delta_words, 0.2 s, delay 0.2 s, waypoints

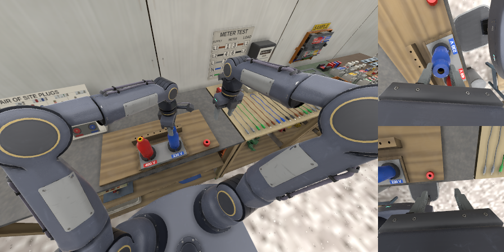R 158 429 404, 0 100 0, 94 0 34, 63. L -81 480 360, 0 100 0, -12 0 -99, 39. Base. Camera 677, 0 78 62, 100 0 0

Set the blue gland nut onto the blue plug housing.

R left 1 L down 1 cw 48 close 10 B500500500
